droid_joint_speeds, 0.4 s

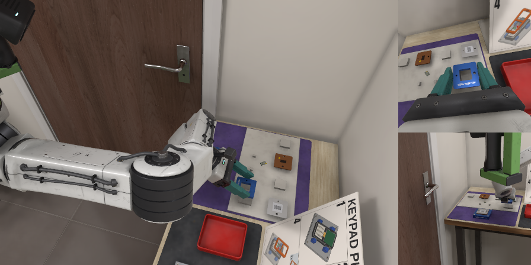R joints 60 100 -118 109 -142 80 120, 828 -256 65, 47 -65 -60, -81 -59 0, 57. Torso joints 358. Base. Camera 423 -547 829, 41 52 -75, 79 -62 0

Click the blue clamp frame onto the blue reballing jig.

[-0.43, -0.09, 0.15, 0.04, 0.15, 0.46, 0.17, 0.50, -0.004, 0.000, 0.000, 0.000]
